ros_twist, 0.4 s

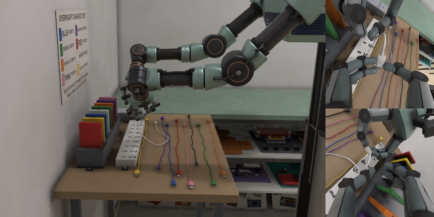R 637 -35 1036, 5 72 -69, 58 54 61, 20, tips 0 -19 146, 12 18 146, -12 18 146. L 585 0 1000, -4 -70 -71, -90 -29 33, 10, tips 0 15 129, 12 -13 130, -12 -12 130. Base. Camera 484 1320 1398, 2 -96 -27, -100 -3 1

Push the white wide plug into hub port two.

right_twist: {linear: {x: 0.000, y: 0.000, z: 0.000}, angular: {x: 0.00, y: 0.00, z: 0.00}}
right_gripper: {position: 0.019}
right_thumb: {thumb_x: 0.000, thumb_y: 0.000, thumb_z: 0.000}
right_index: {index_x: 0.000, index_y: 0.000, index_z: 0.000}
right_middle: {middle_x: 0.000, middle_y: 0.000, middle_z: 0.000}
left_twist: {linear: {x: 0.000, y: -0.006, z: 0.003}, angular: {x: -0.01, y: 0.01, z: 0.01}}
left_gripper: {position: 0.000}
left_thumb: {thumb_x: 0.000, thumb_y: 0.000, thumb_z: 0.000}
left_index: {index_x: 0.000, index_y: 0.000, index_z: 0.000}
left_middle: {middle_x: 0.000, middle_y: 0.000, middle_z: 0.000}
cmd_vel: {linear: {x: 0.000, y: 0.000}, angular: {z: 0.000}}
